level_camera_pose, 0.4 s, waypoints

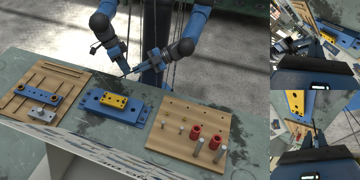R -29 706 727, 45 85 -25, -3 30 95, 22. L 12 711 732, -89 42 -16, 41 60 -69, 5. Base. Camera 842, 1 75 66, 100 -1 0
R493676432545585475497530595022 L503678433411542484541560431005 B500500500

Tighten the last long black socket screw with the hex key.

R486673434545585474497531595022 L500678432414548484545559433000
